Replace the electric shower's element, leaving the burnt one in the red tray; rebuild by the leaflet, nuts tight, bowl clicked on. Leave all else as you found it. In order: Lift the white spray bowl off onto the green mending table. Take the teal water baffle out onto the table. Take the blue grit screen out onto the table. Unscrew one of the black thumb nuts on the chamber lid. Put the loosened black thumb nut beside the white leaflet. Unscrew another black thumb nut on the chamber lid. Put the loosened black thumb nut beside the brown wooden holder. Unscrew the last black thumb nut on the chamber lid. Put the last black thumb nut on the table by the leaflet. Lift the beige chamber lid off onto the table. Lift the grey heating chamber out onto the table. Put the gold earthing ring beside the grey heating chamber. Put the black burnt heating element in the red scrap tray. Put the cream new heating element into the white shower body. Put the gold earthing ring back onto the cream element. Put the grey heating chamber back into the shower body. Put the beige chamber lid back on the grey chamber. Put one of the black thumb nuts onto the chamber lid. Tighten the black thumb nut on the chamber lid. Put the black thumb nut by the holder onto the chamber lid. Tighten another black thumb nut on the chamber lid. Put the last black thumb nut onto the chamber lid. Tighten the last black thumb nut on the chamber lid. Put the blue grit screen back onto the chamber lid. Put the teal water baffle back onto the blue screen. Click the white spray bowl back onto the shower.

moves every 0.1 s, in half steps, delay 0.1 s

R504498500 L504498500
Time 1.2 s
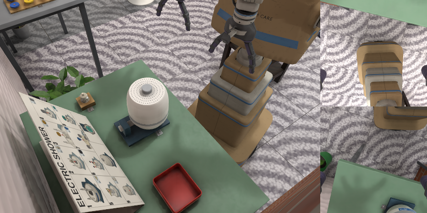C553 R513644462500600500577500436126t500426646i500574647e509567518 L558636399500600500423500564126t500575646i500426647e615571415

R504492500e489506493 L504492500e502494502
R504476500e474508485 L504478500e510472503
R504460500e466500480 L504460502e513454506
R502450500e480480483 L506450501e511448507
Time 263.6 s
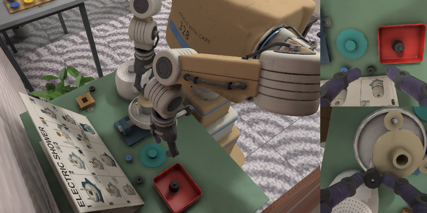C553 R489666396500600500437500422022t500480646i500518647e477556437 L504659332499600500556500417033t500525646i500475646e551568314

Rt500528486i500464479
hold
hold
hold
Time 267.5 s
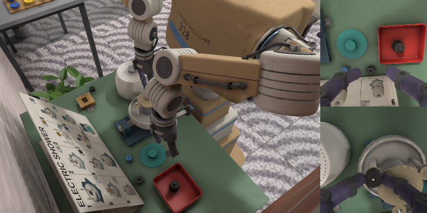C553 R489667397500600500549500413021t500480646i500518646e458575436 L504659332499600500556500417033t500525646i500475646e551568314

Ri500503500
Ri500503500
Rt500499501i500503501
Rt500499501
Rt500499501
Rt500499500i500501500
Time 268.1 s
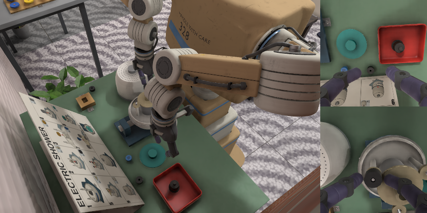C553 R489667397500600500549500413030t500476646i500523647e458575436 L504659332499600500556500417033t500525646i500475646e551568314

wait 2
R502480502t500499500i500501500
R500458504
R495442505t500499500i500501500e507460523
R487438508500498500500
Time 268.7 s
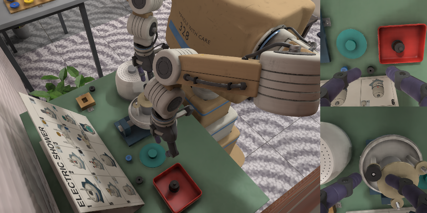C553 R489661397500600500549500413032t500475646i500524647e459573437 L504659332499600500556500417033t500525646i500475646e551568314

R455456523
R421482538500498500500
R399498548500496500500
R397506550
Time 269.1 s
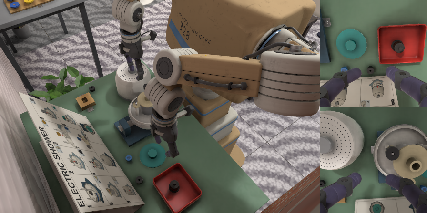C553 R477654402500600499551499414033t500475646i500524647e455567447 L504659332499600500556500417033t500525646i500475646e551568314

R397512550
R401516548500498502500e468516559
R401524546500496502500e473518551
R402532544e474526545
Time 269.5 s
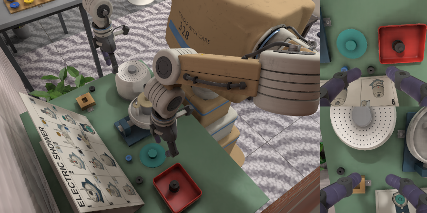C553 R454657412501600499552499415033t500475646i500524647e446570462 L504659333499600500556500417033t500525646i500475646e551568314

R408546543500498502500e476534533
R414558540502496502500
R427574533
R442588527500498502500
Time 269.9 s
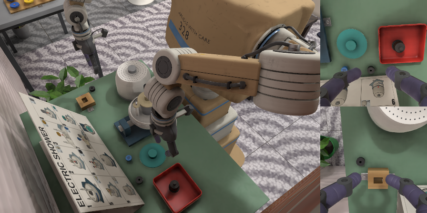C553 R433671422501600500555500416033t500475646i500524647e439580471 L504659333499600500556500417033t500525646i500475646e551568314

R466592516
R483592508500498502500
R496572501
R502550500
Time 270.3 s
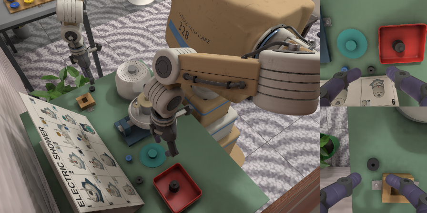C553 R427689424501600501556500417033t500475646i500524647e436589471 L503659333499600500556500417033t500525646i500475646e551568314

R504524499
R504506499498498502500e501502494
hold
hold
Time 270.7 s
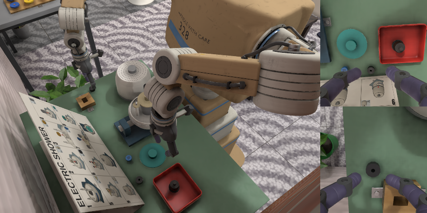C553 R427694424500600500556500417033t500475646i500524647e435594469 L504659333499600500556500417033t500525646i500475646e551568314

hold
hold
R502496498
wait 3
R502514502
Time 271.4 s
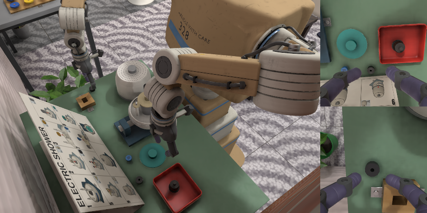C553 R427693424500600500556500417033t500475646i500524647e435593469 L504659333499600500556500417033t500525646i500475646e551568314

R500530502500502500500
R500536502
R502532502e499536492
R504520500e499526496
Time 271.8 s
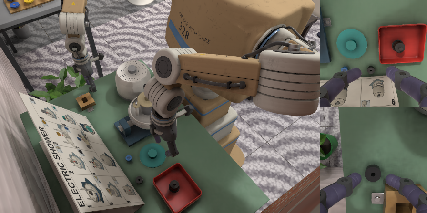C553 R427699424500600500556500417033t500475646i500524647e435597468 L504659333499600500556500417033t500525646i500475646e551568314

Re498516500
hold
hold
hold
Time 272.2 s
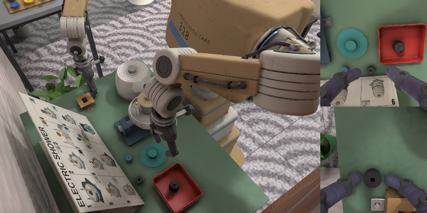C553 R427702424500600500556500417032t500475646i500524647e435601469 L504659333499600500556500417033t500525646i500475646e552568314

hold
Rt500510500i500490500
Rt500505499i500493498
Rt500510497i500485495
Rt500513495i500480492
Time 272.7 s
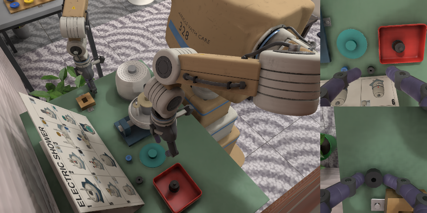C553 R427702424500600500556500417021t500481646i500519646e435601469 L504659333499600500556500417033t500525646i500475646e552568314

Ri500483494
hold
hold
Rt500511496
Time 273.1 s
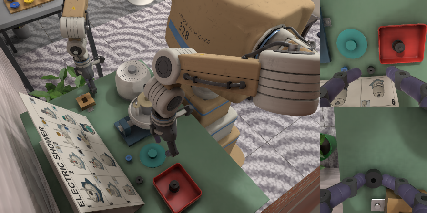C553 R427702424500600500556500417018t500482645i500517645e435601469 L504659333499600500556500417033t500525646i500475646e552568314

Re498516502
Re495534507
Re497542512
Re499546512
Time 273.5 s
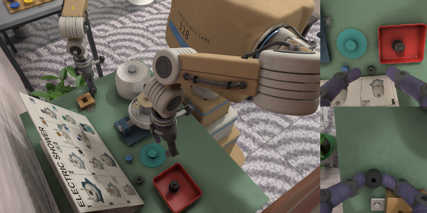C553 R427702424500600500556500417018t500482645i500517646e434606471 L504659333499600500556500417033t500525646i500475646e551568314

Re499546506
Re502546502
R502486502
R502468502
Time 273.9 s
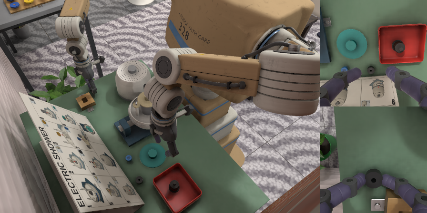C553 R427702424500600500556499417018t500482645i500517646e434613473 L504659333499600500556500417033t500525646i500475646e552568314

R504442499e497456494
R509418495e497422492
R518402486e506404485
R529398477e513406475
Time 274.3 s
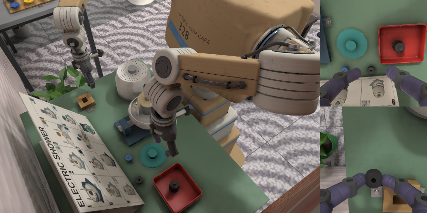C553 R428688423500600499556499417018t500482645i500517646e434599473 L503659333499600500556500417033t500525646i500475646e551568314

R538408472502476500500e518422468
R540426471502440500500e518442468
R540446471502412498500
R540456469502398498500
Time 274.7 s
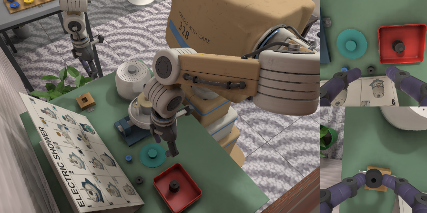C553 R434672418499600500572500430018t500482645i500517646e437588469 L504659333500600500556500417033t500525646i500475646e551568314

R543462465500390500500
R545466465500388500500
R545472465500392500500
R547474464500392498500
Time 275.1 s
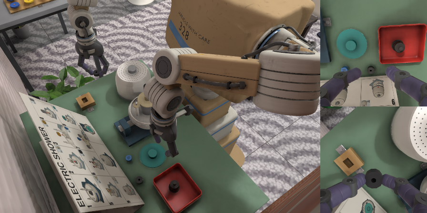C553 R443664411500600500600500502018t500482645i500517646e441581462 L504659333499600500556500417033t500525646i500475646e551568314

R547478462500390498500e530470457
R549480462500388500500
R549482462498390500500
R547486464498392500500
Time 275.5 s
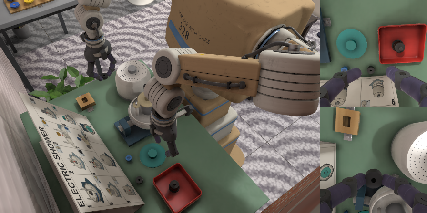C553 R453660402500600500567500574018t500482645i500517646e447575454 L504659333499600500556500417033t500525646i500475646e551568314

R547488464500390500500
R549490462500390500500
R549490462500392500500
R549492462498390500500e545480461
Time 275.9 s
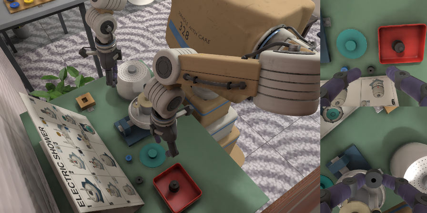C553 R463658394500600500493500600018t500482645i500517646e454571445 L504659333499600500556500417033t500525646i500475646e551568314

R547494462498390498500
R549494462500388498500
R547498464498392500500
R549502464498390500500
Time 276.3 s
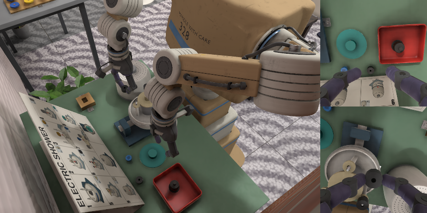C553 R474657384500600501416500555018t500482645i500517646e467566435 L504659332499600500556500417033t500525646i500475646e551568314

R538512472498406500500
R520526486498432500500
R506526497498462500500
R502512502500484498500
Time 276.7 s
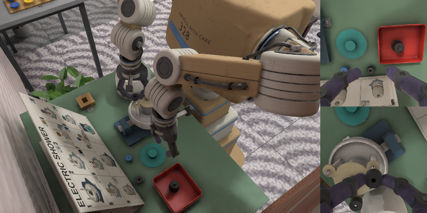C553 R481660378500600500400500500018t500482645i500517646e472566431 L504659332499600500556500417033t500525646i500475646e551568314

hold
R501498504498500500500
hold
hold
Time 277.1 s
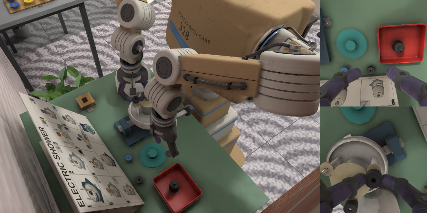C553 R481662378500600500400500493018t500482645i500517646e472567430 L504659332499600500556500417033t500525646i500475646e551568314

hold
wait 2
R499498506
hold
hold
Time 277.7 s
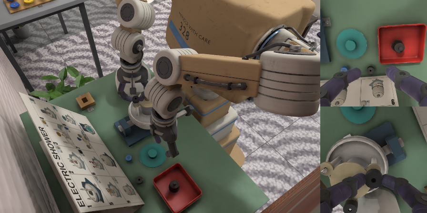C553 R481662379500600500400500493018t500482645i500517646e471567430 L504659332499600500556500417033t500525646i500475646e551568314

hold
R500504504502500502500
R499510506
R499510506
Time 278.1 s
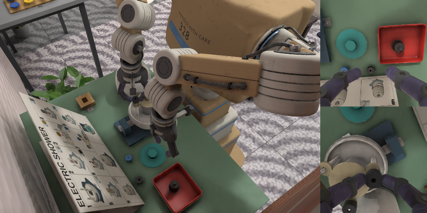C553 R480663379500600501400500493018t500482645i500517646e472567430 L504659332499600500556500417033t500525646i500475646e551568314

R500508504
hold
hold
hold
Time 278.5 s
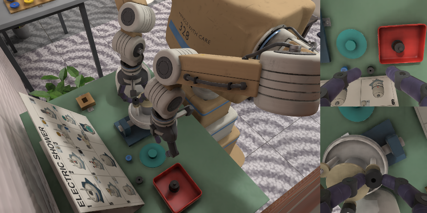C553 R480665379499600501400499493018t500482645i500517646e471568429 L504659332499600500556500417033t500525646i500475646e551568314

R501506504
R501512504
hold
hold
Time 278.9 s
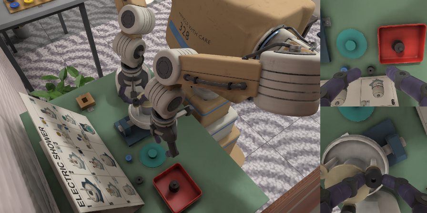C553 R481666379499600501400500493018t500482645i500517646e471569429 L504659332499600500556500417033t500525646i500475646e551568314

R500498504
hold
R500498504500508500500
R500498502500546500500
R502498502498586500500
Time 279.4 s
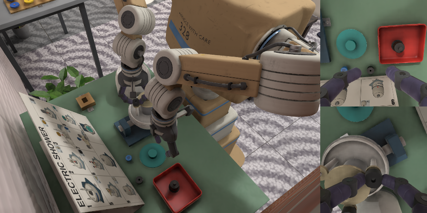C553 R480666379500600501400500499018t500482645i500517646e471569429 L504659332499600500556500417033t500525646i500475646e551568314

R502500502498608500500
R502500502500610500500
R502498502500608502500
R502498502500610502500
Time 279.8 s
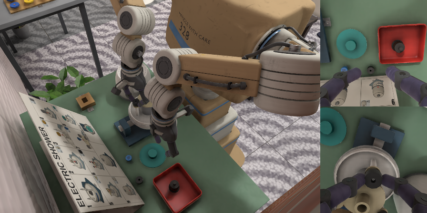C553 R481666379500600500428500570018t500482645i500516646e467574429 L504659332499600500556500417033t500525646i500475646e551568314

R500500502500612500500
R500500502500612500500
R500498502500612502500e497512496
R500500502500610502500e502500498
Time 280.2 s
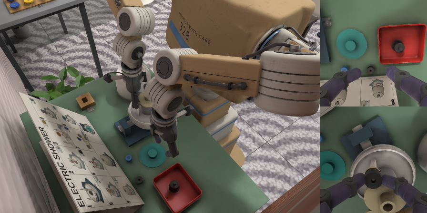C553 R481666379500600500513500599018t500482645i500517646e464579428 L504659332499600500556500417033t500525646i500475646e551568314

R500500502500610500500e502500498
R500498502500610500500e502500498
R498498502500610500500
R500500502500610502500e500504498
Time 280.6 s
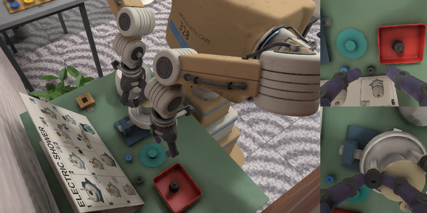C553 R481666379500600501574500567018t500482645i500517646e465579428 L504659332499600500556500417033t500525646i500475646e551568314

R500502502500612502500e502502498
R500502504500610504500e502500500
R500500504498610502500e500500500
R500500504498610502500e498502500
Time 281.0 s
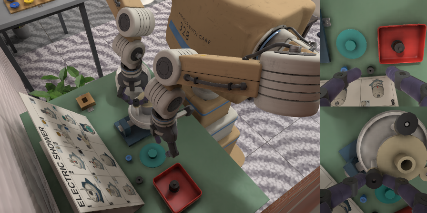C553 R480667379500600501599500490018t500483645i500517646e465579427 L504659332499600500556500417033t500525646i500475646e551568314

R500500504500610500500e502500498
R500500504500610500500e502500498
R500500504500610500500e500500500
R500500504498608500500e500502498
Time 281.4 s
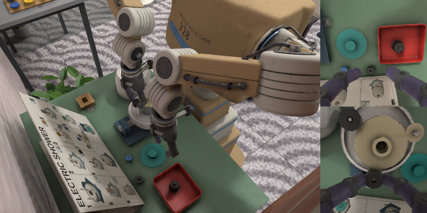C553 R480667379500600501560501420018t500483645i500517646e465579428 L504659332499600500556500417033t500525646i500475646e551568314

R500500504500610502500e498506500
R500500504500604502500
R500500504500566500500
hold
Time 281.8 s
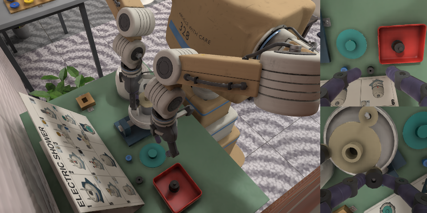C553 R480667379500600501486501401018t500483645i500517646e464580427 L504659332499600500556500417033t500525646i500475646e551568314

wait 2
Rt500505498i500491497
R501500504t500499500i500499500
Rt500498500i500502500
R501498504500492500500t500497500i500504500
R502494502500452500500
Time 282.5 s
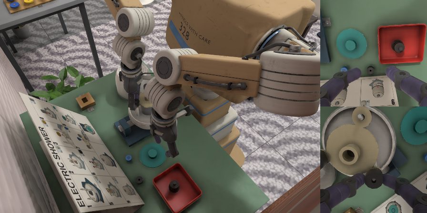C553 R480667379500600501485501401022t500481645i500519646e464581427 L504659332499600500556500417033t500525646i500475646e551568314

R502490502500408500500e514474502
R502492502500386500500t500499500e516470504
R501496504500384500500t500498500i500501500e514476504
R501498504500386498500t500498501
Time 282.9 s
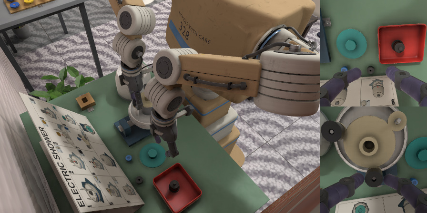C553 R480666379499600501558501419027t500478645i500521646e467575428 L504659332499600500556500417033t500525646i500475646e551568314

R502496502500384498500i500501501
R502496502500382500500
R501496504500384500500e520476501
R500496504500384500500e512486500
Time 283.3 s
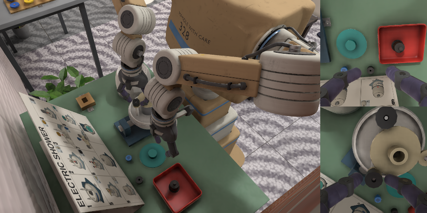C553 R481666379499600501600501492029t500477646i500523647e470570429 L504659332499600500556500417033t500525646i500475646e551568314

R500496504500384500500e502500498
R500498502500384500500
R501498504500384500500i500501500e502502498
R501498506500384500500i500503500e496506498
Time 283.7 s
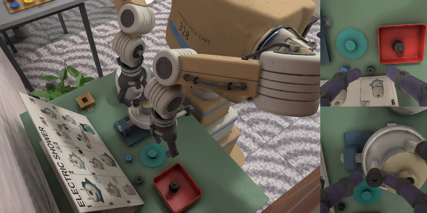C553 R480665379499600500578500562027t500477646i500521647e471569429 L504659332499600500556500417033t500525646i500475646e551568314

R501498504500384500500e498504498
R500498502500382500500e502502496
R502498502500382500500e500504498
R502496502500384500500e498504498
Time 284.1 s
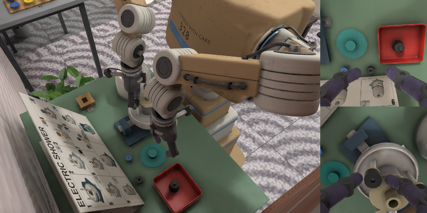C553 R480666379499600500504500600030t500477646i500523647e471570429 L504659332499600500556500417033t500525646i500475646e551568314

R501496504500382500500
R500498504500384500500e500502498
R500498502500384500500e496508498
R500496502500386498500e498504498
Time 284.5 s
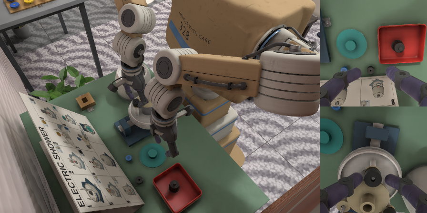C553 R480665379499600500427499568030t500477646i500523647e471569429 L504659332499600500556500417033t500525646i500475646e551568314

R501496504500384500500e500502498
R501500504500384500500e496508498
R502504502500392500500e497510496
R500504502500432500500
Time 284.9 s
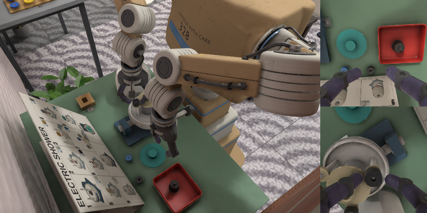C553 R480666379499600500401500489030t500477646i500523647e470570429 L504659332499600500556500417033t500525646i500475646e551568314

R500500504500476500500
hold
R501498504500500500500
Rt500505500i500495500
R502498502
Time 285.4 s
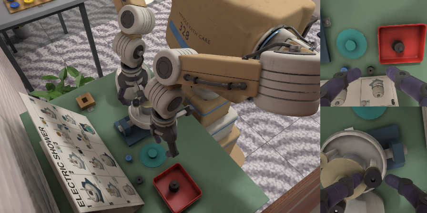C553 R480666379499600500405499469030t500477646i500523647e470570429 L504659332499600500556500417033t500525646i500475646e551568314

Rt500505500i500495500
Rt500500499i500495500
Rt500503499i500496499
Rt500509497i500489496
Rt500514495i500483493
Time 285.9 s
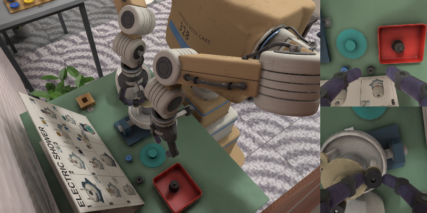C553 R480666379499600500405500469022t500480646i500518647e470570429 L504659332499600500556500417033t500525646i500475646e551568314

Rt500514495i500482492
Rt500514495i500481492
hold
hold
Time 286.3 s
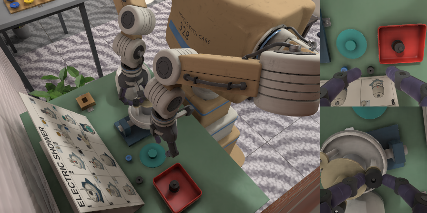C553 R480666379499600500405500469019t500482646i500518646e470570429 L504659332499600500556500417033t500525646i500475646e551568314

hold
R500496502500508500500
R500496502500548500500
R500498502500590500500
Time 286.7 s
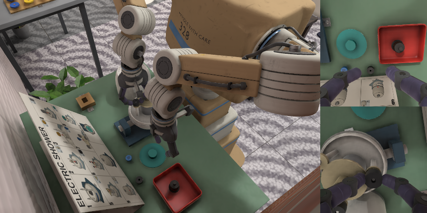C553 R481666379500600501401500483019t500482646i500518646e470571428 L504659332499600500556500417033t500525646i500475646e551568314

R500498502498612500500
R500496504498616502500
R500498504500616502500
R500498502500616500500
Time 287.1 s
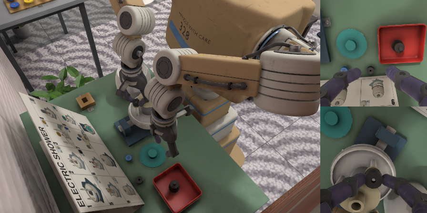C553 R481666379500600500416500554019t500482646i500517646e467575428 L504659332499600500556500417033t500525646i500475646e551568314

R500496502500616500500
R500498504500614502500e496510498
R500498504500614502500e504498499
R500496504500616502500e502500498
